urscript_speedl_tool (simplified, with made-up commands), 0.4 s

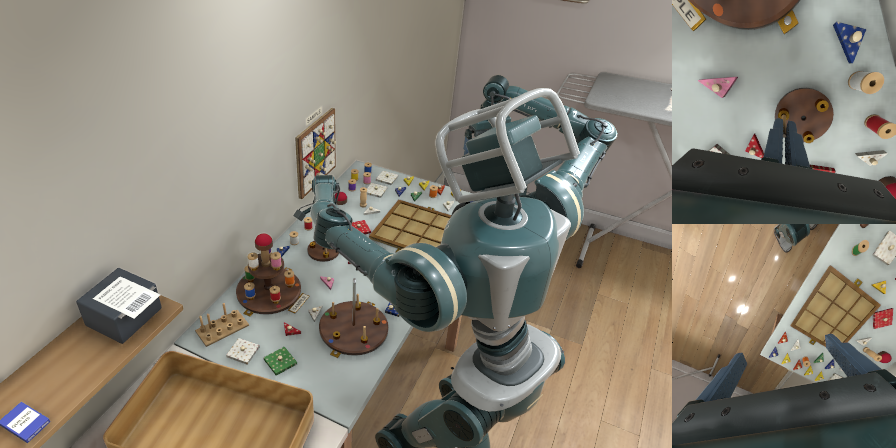R 446 939 1561, 0 100 0, -96 -1 -27, 110. L -41 1172 1423, 0 100 0, -27 0 96, 5. Base. Camera 1241, 0 61 79, 100 1 0

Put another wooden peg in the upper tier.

right: speedl(in_tool([0.000, 0.000, 0.000, 0.00, 0.00, 0.00]), a=5)
right: rq_move(0)
left: speedl(in_tool([-0.001, 0.000, 0.042, 0.00, 0.00, 0.00]), a=5)
left: rq_move(255)
set_base([0.000, 0.000, 0.000])
